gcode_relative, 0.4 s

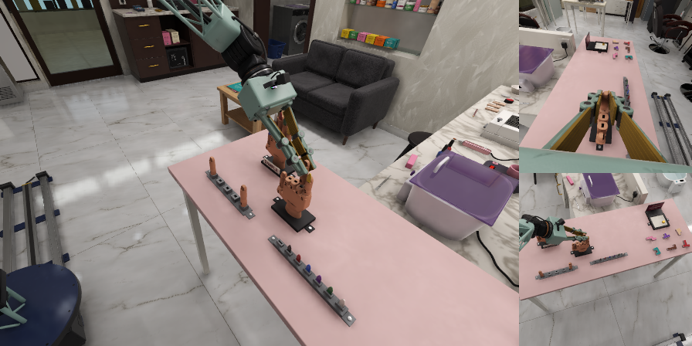R 965 -599 1019, 2 -77 -64, -100 0 -3, 17. Camera 571 -895 1395, 49 58 -65, 79 -62 3

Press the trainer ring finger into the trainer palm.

G91 G1 X-2.0 Y0.0 Z0.0 A0.0 B0.0 C0.0 S9.0
